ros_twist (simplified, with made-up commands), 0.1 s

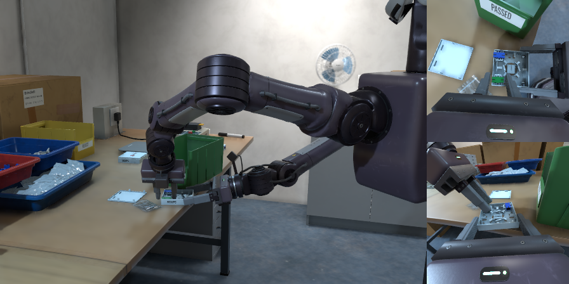R 477 388 14, 49 84 -22, 86 -51 0, 85. L 483 456 26, 45 -26 -85, -51 -86 0, 34. Camera -578 909 428, 85 -48 -21, -49 -87 1

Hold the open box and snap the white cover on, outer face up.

right_twist: {linear: {x: 0.000, y: 0.000, z: 0.000}, angular: {x: 0.00, y: 0.00, z: 0.00}}
right_gripper: {position: 0.079}
left_twist: {linear: {x: 0.016, y: 0.011, z: 0.062}, angular: {x: 0.00, y: 0.00, z: 0.00}}
left_gripper: {position: 0.034}
